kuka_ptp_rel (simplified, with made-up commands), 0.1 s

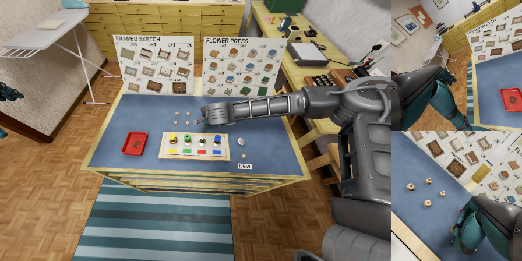R joints 105 51 -121 113 -128 64 -90, 562 -233 882, 0 0 -100, 97 -26 0, 2, tips 18 33 106, 19 56 108, 7 43 73, -10 40 65. L joints 99 53 -61 99 75 -98 40, 560 272 1213, 0 0 -100, -100 0 0, 96, tips 15 12 123, 21 -106 124, 4 -106 125, -13 -107 122. Torso joints 522. Base. Head -24 58. Camera 223 -28 1432, 49 -22 -85, -41 -91 0

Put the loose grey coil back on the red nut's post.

R: PTP_REL {A1 0.17, A2 0.29, A3 0.25, A4 0.24, A5 0.15, A6 0.16, A7 0.43}
R: GRIP(0.0)
R: SET_middle({middle_x 0.0, middle_y 0.1, middle_z -1.7})
R: SET_ring({ring_x 0.0, ring_y 0.1, ring_z -1.7})
